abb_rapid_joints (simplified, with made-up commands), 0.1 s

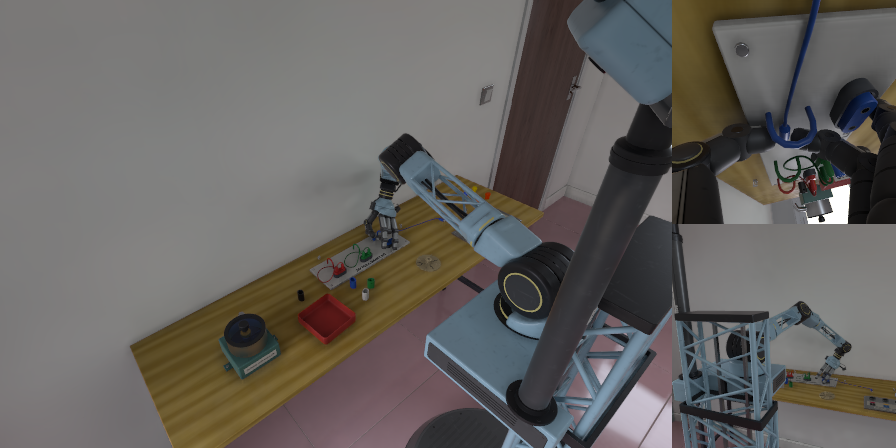R joints 5 75 -34 65 56 80 135, 790 -185 19, -17 48 -86, -97 4 22, 13, tips 0 -20 157, 30 95 176, 0 17 160, -30 95 176. Torso joints 587. Base. Camera -171 717 1051, 65 -48 -59, -62 -79 -5
MoveAbsJ [5.4,75.4,-33.6,64.5,55.9,80.4,135.4], v10, fine, tool0;
g_MoveTo 13.2;
Set_thumb [0.0,-19.8,156.8];
Set_index [30.3,95.3,175.8];
Set_middle [0.0,16.7,159.8];
Set_ring [-30.3,95.1,176.1];
Set_torso [587.0];
Set_base [0.0,0.0,0.0];

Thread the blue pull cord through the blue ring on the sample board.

MoveAbsJ [5.6,75.5,-33.3,64.9,56.2,80.0,135.1], v20, fine, tool0;
g_MoveTo 11.3;
Set_thumb [0.0,-17.8,157.8];
Set_index [30.3,124.3,156.8];
Set_middle [0.0,13.7,159.8];
Set_ring [-30.3,125.1,157.1];
